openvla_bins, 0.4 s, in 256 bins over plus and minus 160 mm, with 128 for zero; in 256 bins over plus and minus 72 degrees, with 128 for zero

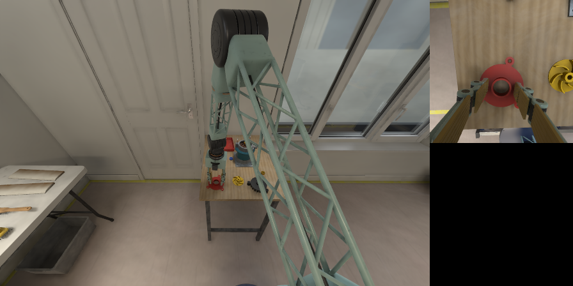R 9 256 974, 0 79 61, 98 11 -14, 62. Base. Camera 830, 0 -79 -61

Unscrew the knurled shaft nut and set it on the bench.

128 83 94 128 142 139 90 128 128 128
